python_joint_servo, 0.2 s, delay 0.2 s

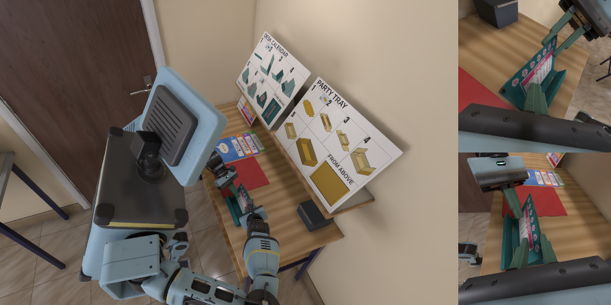R joints 113 35 -111 111 89 -16 144, 460 19 94, 10 79 -60, 94 12 32, 23. L joints 61 57 -62 132 -137 43 16, 421 112 67, 43 -64 -64, -83 -56 0, 0. Torso joints 396. Base. Camera 254 -513 1106, 13 65 -75, 98 -20 0
right.servo_j([1.981, 0.608, -1.946, 1.929, 1.546, -0.288, 2.505])
right.gripper.move(0.023)
left.servo_j([1.064, 1.000, -1.081, 2.309, -2.400, 0.747, 0.280])
left.gripper.move(0.000)
torso.move(0.396)
base.move(0.000, 0.000, 0.000)

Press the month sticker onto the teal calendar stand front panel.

right.servo_j([1.980, 0.607, -1.946, 1.929, 1.543, -0.287, 2.507])
right.gripper.move(0.022)
left.servo_j([1.028, 0.938, -1.088, 2.286, -2.473, 0.768, 0.298])
